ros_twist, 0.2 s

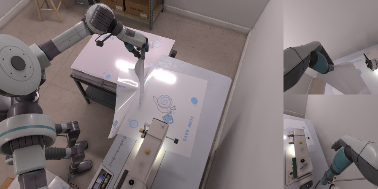R 442 -626 498, 1 0 -100, 100 0 1, 119, tips 21 -14 152, 30 130 154, 6 130 155. L 684 -25 534, 22 -8 -97, -84 49 -23, 0, tips 20 -47 154, 26 -63 155, 9 -55 79. Camera 486 -628 1303, 14 46 -88, 94 -34 -2

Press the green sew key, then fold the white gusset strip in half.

right_twist: {linear: {x: 0.000, y: 0.000, z: 0.000}, angular: {x: 0.00, y: 0.00, z: 0.00}}
right_gripper: {position: 0.119}
right_thumb: {thumb_x: 0.000, thumb_y: 0.000, thumb_z: 0.000}
right_index: {index_x: 0.000, index_y: 0.000, index_z: 0.000}
right_middle: {middle_x: 0.000, middle_y: 0.000, middle_z: 0.000}
left_twist: {linear: {x: 0.159, y: 0.134, z: -0.002}, angular: {x: 0.05, y: -0.04, z: 0.23}}
left_gripper: {position: 0.000}
left_thumb: {thumb_x: 0.000, thumb_y: 0.000, thumb_z: 0.000}
left_index: {index_x: 0.000, index_y: 0.000, index_z: 0.000}
left_middle: {middle_x: 0.000, middle_y: 0.000, middle_z: 0.000}
